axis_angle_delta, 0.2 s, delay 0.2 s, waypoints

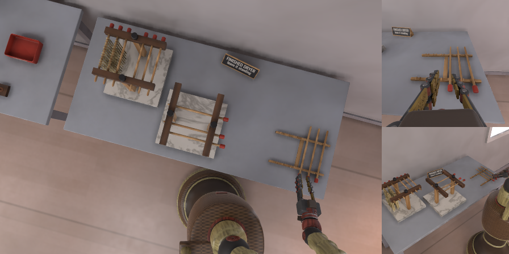R 272 -397 107, 78 -15 -61, -19 -98 0, 34. Base. Camera 447 162 1412, 7 0 -100, -1 -100 0

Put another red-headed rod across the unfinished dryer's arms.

position: -0.6 -1.1 -1.9; rotation: 0.02 0.12 -0.99 4.5
base: 0.0 0.0 0.0
